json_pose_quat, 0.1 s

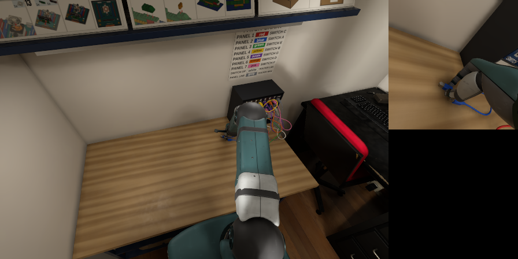R 682 -230 815, 7 11 -99, 85 -53 0, 1, tips 15 34 125, 16 57 127, 6 44 68. Base. Head -15 49. Camera 15 153 1725, 64 -17 -75, -26 -97 0
{"arm": {"position": [0.682, -0.230, 0.815], "rotation": [0.030, -0.873, -0.483, -0.059], "gripper": 0.001, "thumb": [0.015, 0.034, 0.125], "index": [0.016, 0.057, 0.127], "middle": [0.006, 0.044, 0.068]}, "base": [0.000, 0.000, 0.000], "head": [-0.259, 0.850]}

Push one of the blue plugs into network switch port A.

{"arm": {"position": [0.679, -0.221, 0.814], "rotation": [0.057, -0.907, -0.398, -0.128], "thumb": [0.016, 0.039, 0.124], "index": [0.017, 0.051, 0.125]}}
